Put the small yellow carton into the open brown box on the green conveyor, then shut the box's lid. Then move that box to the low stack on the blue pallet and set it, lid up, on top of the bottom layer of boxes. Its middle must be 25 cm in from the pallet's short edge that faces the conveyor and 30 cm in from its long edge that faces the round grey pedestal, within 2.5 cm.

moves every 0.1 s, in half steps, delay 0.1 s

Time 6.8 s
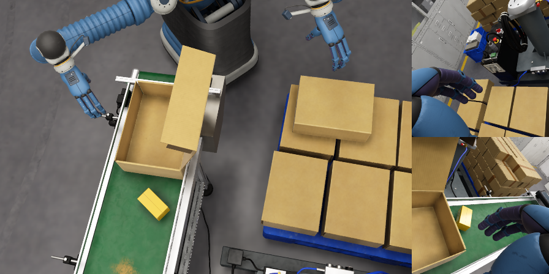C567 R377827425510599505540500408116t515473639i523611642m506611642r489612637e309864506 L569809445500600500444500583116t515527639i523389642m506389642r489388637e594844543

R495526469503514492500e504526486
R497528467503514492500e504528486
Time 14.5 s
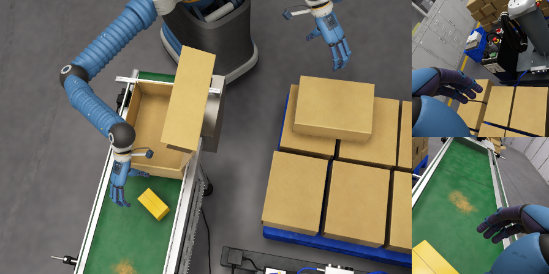C567 R406877355522596482444497417107t515481641i523602642m506603642r489603637e336874475 L569809445500600500444500583116t515527639i523389642m506389642r489388637e595844543

R535564483509524509500t500501500i500498500m500498500r500499500e546508465
R526564488507518507500t500501500m500499500r500498500
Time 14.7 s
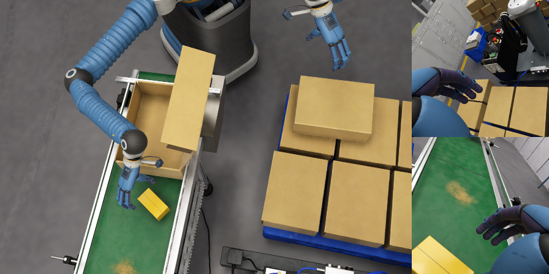C567 R410885353517597483436498423100t515486643i523600643m506602642r490599637e341875471 L568809445500600500444500583116t515527639i523389642m506389642r489388637e594844543

R513558494503512505500t500512501i499493500m500496500
R506556499t500497499i500498500m500497500r500497500
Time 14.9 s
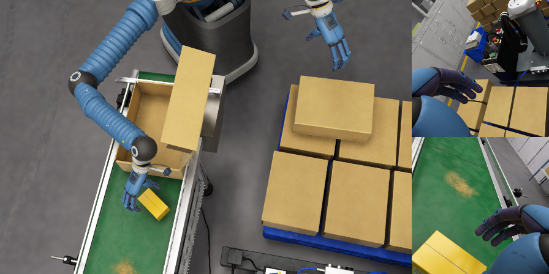C567 R413892352513598485430498428096t515487643i523597642m506599642r490598637e344876468 L569809445500600500444500583116t515527639i523389642m506389642r489388637e594844543

R502542502t500498498i500495500m500493500r500495500 L499496504
R499532504t500494500i501496500m500492500r500492500
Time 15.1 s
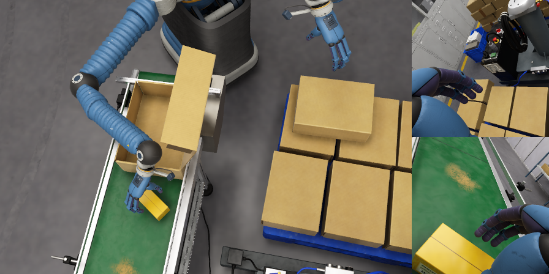C567 R413899351512598485429498430085t515494644i522593643m506597642r490597637e344878468 L569809445500600500444500583116t515527639i523389642m506389642r489388637e594844543

R502514502t500506499i500491500m500490500r500490500
Rt500511500i500490500m500490500r500489500
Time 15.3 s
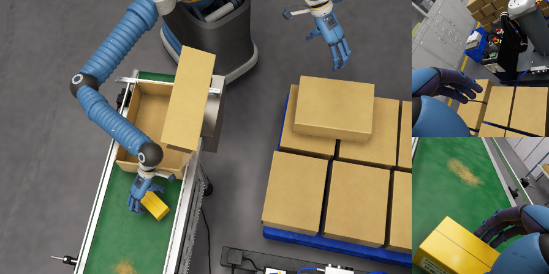C567 R414903352511598485429497430090t515487642i523591643m506592642r490593637e344879469 L568809446500600500444500583116t515527639i523389642m506389642r489388637e595844543

Rt500511499i500489500m500489500r500489500
Ri500495500m500495500r500495500
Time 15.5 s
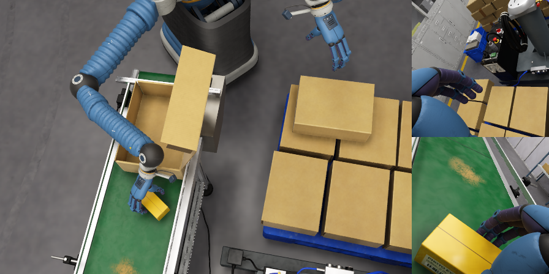C567 R414904352511598485429497430078t515493644i523585643m506586642r490586637e344879468 L569809445500600500444500583116t515527639i523389642m506389642r489388637e595844543

Rt500507499i500500499m500495500r500496500
Rt500507503i499493499m500497499r500499500
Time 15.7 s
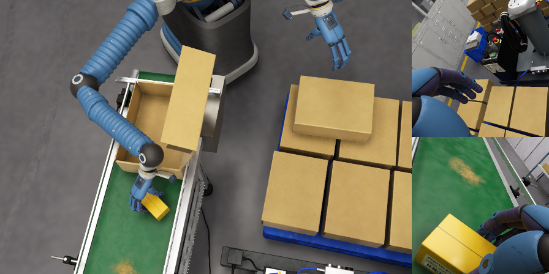C567 R414904352512598485429497430073t515494642i523582643m506582642r490582638e344879468 L569809446500600500444500583116t515527639i523389642m506389642r489388637e595844543

R498498502t500519505i499484497m500492498r500496499
Rt500532505i498477496m500488497r500495499
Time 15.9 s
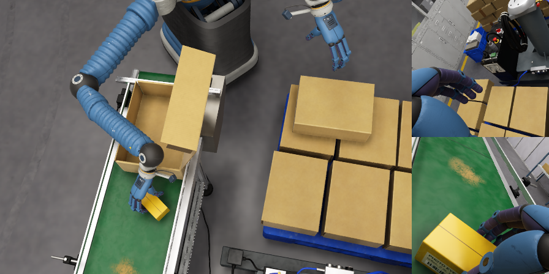C567 R414904352511598485429497430072t515495642i523583642m506582643r490582638e344879468 L568809445500600500444500583116t515527639i523389642m506389642r489388637e595844543

Rt500532504r500494499
Rm500489497r500494499
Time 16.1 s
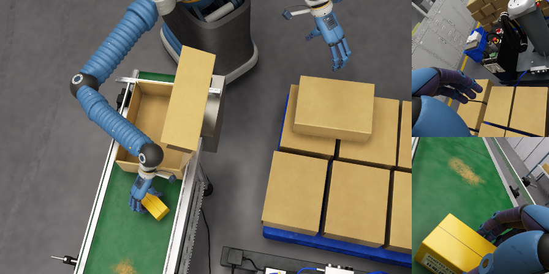C567 R414904351511598485429497430067t515499644i523580642m506581642r490581637e344879469 L568809445500600500444500583116t515527639i523389642m506389642r489388637e594844543

Rt500527502i499479495
Ri499478495m500488497r500493499 L502496502
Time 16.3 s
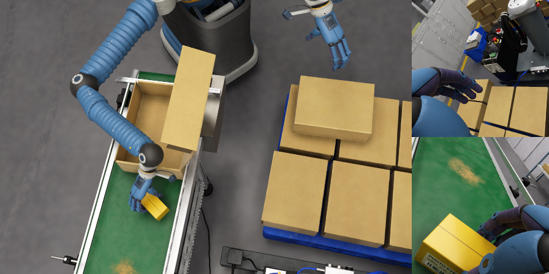C567 R414904351511598485429497430063t515502646i523580642m506581642r489581637e344879469 L568809445500600500444500583116t515527639i523389642m506389642r489388637e594844543

Rt499525501 Lt506497502i500497499m500499500
Lt535475504i501485495m500489500r500496500
Lt566437492i503466483m499470496r498484497
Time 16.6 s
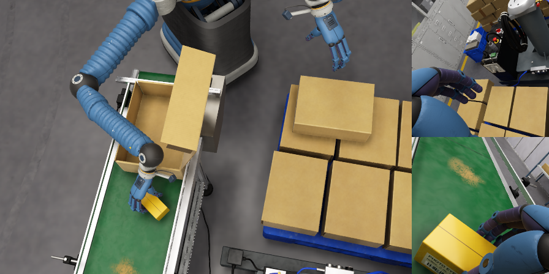C567 R414904351511598484429497430064t515501645i523580642m506580642r489580637e344879469 L569809445500600500444500583116t519525640i523387642m506388642r489388637e594844543

Lt565402468i503464479m499456489r496472492
Lt523389447i502470478m498456479r494462482
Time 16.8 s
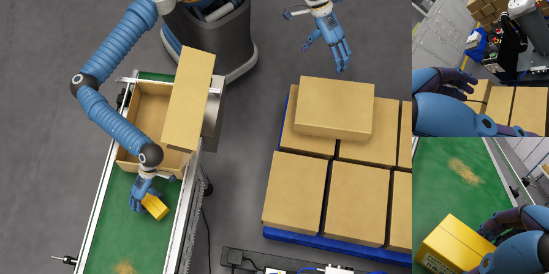C567 R414904351511598484429497430065t515500645i523580642m506580642r489580637e344879469 L569809445500600500444500583106t569486639i525364632m506367641r488378636e594844543

Lt481413453i501484486m499475485r495472484
Lt470453474i501491491m499487489r497483488
